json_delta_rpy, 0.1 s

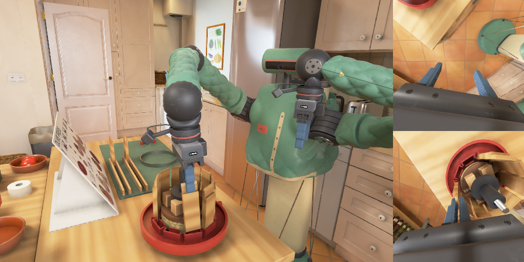R 833 253 183, -8 3 -100, -35 -94 0, 6. L 493 342 260, 0 0 -100, -94 -34 0, 76. Base. Camera 1150 674 476, -60 -75 -28, -79 62 2

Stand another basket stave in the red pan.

{"right": {"position": {"x": -0.5, "y": -0.3, "z": -1.6}, "grip": 0.00}}
